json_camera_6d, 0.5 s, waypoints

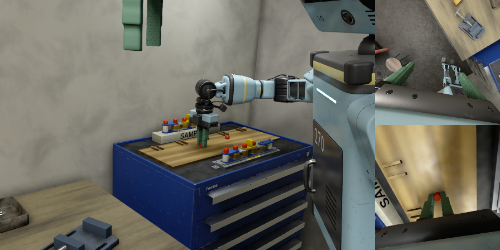R 56 68 1425, -6 97 25, 66 23 -72, 17. L -56 -113 484, -5 96 26, 11 -25 96, 110. Base. Camera 1418, 6 -96 -26
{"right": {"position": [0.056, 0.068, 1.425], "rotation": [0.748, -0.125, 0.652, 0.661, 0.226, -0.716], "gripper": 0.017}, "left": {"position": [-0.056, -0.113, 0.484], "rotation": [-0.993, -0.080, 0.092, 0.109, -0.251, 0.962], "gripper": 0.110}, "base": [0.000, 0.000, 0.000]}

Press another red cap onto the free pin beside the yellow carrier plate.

{"right": {"position": [0.127, 0.011, 1.402], "rotation": [0.748, -0.124, 0.652, 0.661, 0.226, -0.716], "gripper": 0.000}, "left": {"position": [-0.056, -0.113, 0.484], "rotation": [-0.993, -0.079, 0.092, 0.109, -0.251, 0.962], "gripper": 0.110}, "base": [0.000, 0.000, 0.000]}
